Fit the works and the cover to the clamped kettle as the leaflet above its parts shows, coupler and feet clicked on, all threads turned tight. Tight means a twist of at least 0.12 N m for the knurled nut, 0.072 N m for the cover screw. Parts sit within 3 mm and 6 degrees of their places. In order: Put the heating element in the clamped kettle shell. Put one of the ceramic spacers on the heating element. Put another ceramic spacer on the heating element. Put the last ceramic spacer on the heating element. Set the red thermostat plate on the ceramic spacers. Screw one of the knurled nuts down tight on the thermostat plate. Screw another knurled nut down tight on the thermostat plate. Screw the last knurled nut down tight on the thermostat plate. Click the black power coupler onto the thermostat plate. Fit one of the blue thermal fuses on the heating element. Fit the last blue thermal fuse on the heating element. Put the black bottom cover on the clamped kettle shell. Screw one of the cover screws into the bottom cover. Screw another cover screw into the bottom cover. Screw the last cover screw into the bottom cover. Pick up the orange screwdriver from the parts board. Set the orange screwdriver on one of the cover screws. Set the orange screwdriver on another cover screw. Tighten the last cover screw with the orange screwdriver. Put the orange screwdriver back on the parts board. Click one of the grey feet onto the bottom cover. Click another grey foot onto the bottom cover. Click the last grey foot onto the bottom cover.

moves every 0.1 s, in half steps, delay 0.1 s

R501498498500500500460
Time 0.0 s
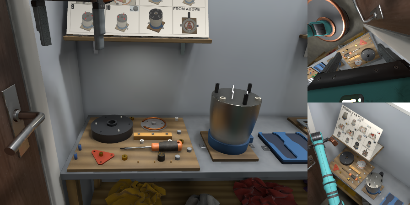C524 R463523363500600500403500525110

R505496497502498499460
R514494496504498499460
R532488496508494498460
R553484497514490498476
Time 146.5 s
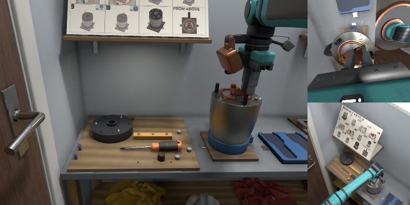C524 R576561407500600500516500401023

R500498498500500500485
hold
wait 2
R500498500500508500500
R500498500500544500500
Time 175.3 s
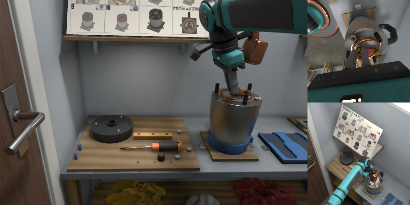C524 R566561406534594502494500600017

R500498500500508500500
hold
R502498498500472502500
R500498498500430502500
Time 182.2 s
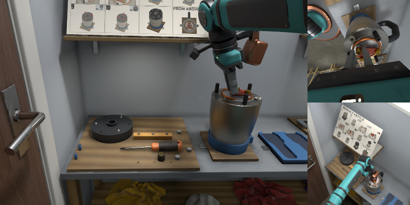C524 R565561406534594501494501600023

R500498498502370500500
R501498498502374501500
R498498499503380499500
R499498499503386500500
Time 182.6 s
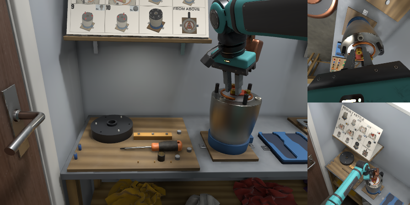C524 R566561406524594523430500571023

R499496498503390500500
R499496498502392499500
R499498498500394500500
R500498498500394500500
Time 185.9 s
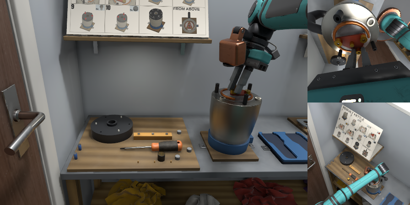C524 R566561406468594486540500408016

R499498497500640500500
R498498498500638500500
R500498498500634500500
R499498498500628500500
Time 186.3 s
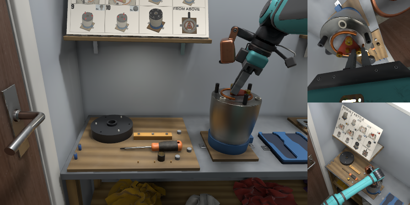C524 R566561406469594513461500408016

R499498498500620500500
R499498498500614500500
R498498499500608500500
R498498499502606501500
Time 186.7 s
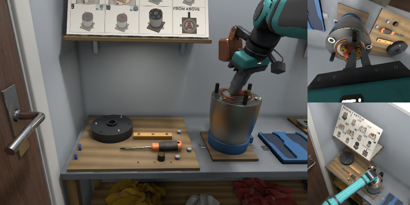C524 R566561406485594530411500455016

R499498497502604501500
R499498498502604500500
R498498498500604500500
R498498498500606500500
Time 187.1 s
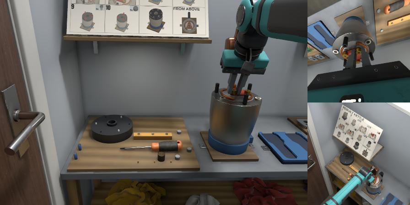C524 R566561406505594534401500514016

R500498498500608500500
R499498498500612500500
R499498498500618500500
R499498498500626500500
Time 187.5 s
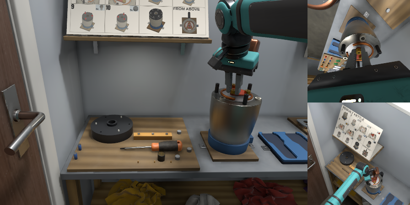C524 R566561406524594524428500570016

R498498499500632500500
R498496499501614498500
R499496497501582498510
R498496498500546500507
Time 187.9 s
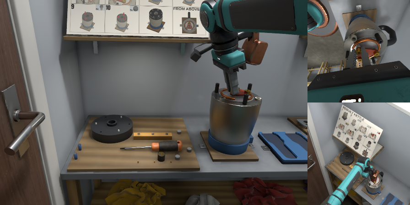C524 R566561406534594503491500600018

R500498498500518500500
R500500500500474500500
R502500500500426500500
R500498498500388500500
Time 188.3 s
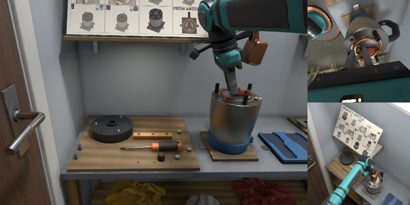C524 R565561406534594501496500600023

R500498496500372500500
R499498498502372501500
R501498498502376501500
R500498500503382500500
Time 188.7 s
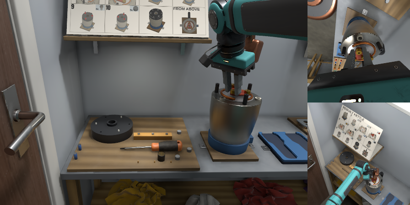C524 R565561406525594522433500574023

R500498500501386499500
R499496498502390499500
R499498498500392500500
R500498498500394502500
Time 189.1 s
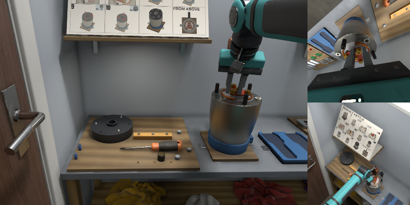C524 R565561406506594533402500517023

R500498498502394502500
R500498498502392500500
R500498498502392500500
R500498500500388500500
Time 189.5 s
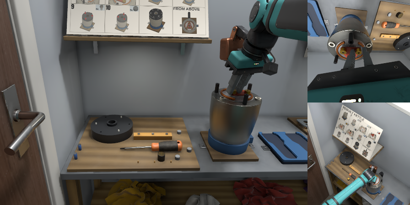C524 R565561406485594531410500457023

R500498500500382500500
R500498500500376500500
R499500498500370500500
R499498498500366500500
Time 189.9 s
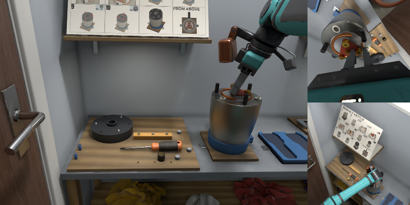C524 R566561406469594515456501410023

R499498498498362501500
R500498498498362500500
R500500498498362500500
R499498498498370500500
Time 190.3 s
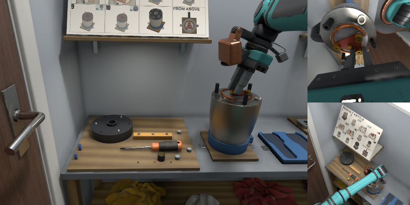C524 R566561406467594489533501406023

R499498497498388499500
R500498497498416499500
R500498497500452500500
hold
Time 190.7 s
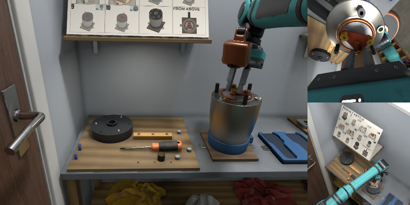C524 R565561406480594472581500442023

hold
hold
R499498498499500498485
hold
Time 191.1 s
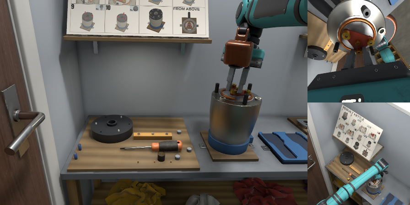C524 R566561406481594471584500446023

hold
hold
R499498498500504500500
R499498498500536500500
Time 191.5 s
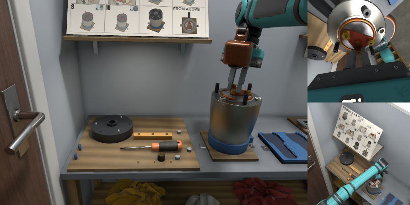C524 R566561406482594471584500446016

R499498498502580499500
R499498498503618500500
R499498499503636500500
R500498497500640500500
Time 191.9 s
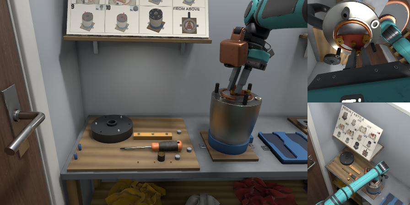C524 R565561406471594482552500415016

R499498497499642502500
R499498498500640502500
R500498498500638500500
R500498498500632500500
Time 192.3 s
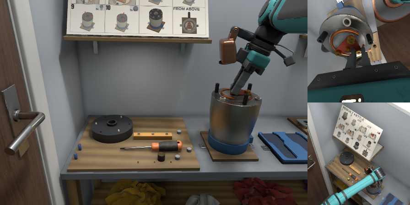C524 R565561406467594509474500403016

R499498498500626500500
R499498498501620502500
R499498499501612501500
R500498497502608501500
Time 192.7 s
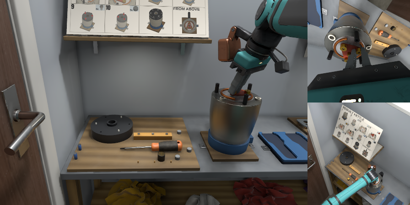C524 R566561406482594528416500445016

R499498497500604500500
R499498497500604500500
R498498498500604500500
R498498498500606500500
